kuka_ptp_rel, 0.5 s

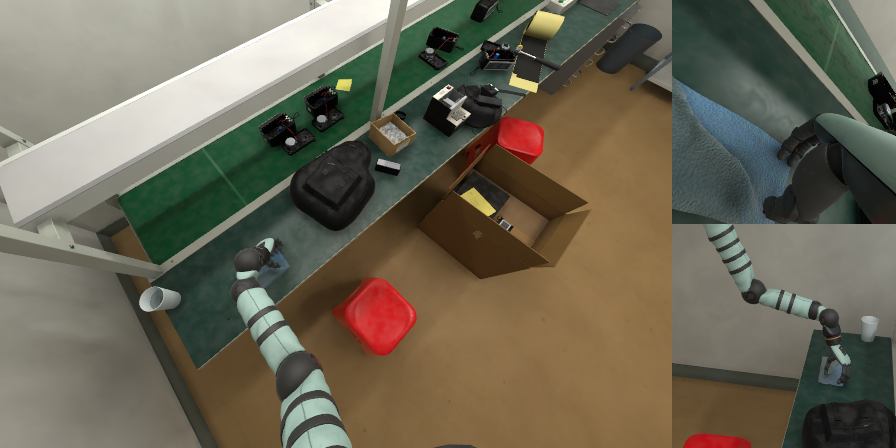R joints -32 20 66 37 -63 -30, 476 190 776, -19 -33 -92, 90 31 -30, 45, tips 15 17 125, 23 76 125, 5 77 125, -14 78 122, -34 77 110. Torso joints 362. Base. Camera 255 -9 1622, 36 -6 -93, -16 -99 0

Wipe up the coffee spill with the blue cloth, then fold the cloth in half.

PTP_REL {A1 2.87, A2 1.30, A3 -0.81, A4 -1.99, A5 -0.27, A6 -0.98}
GRIP(46.4)
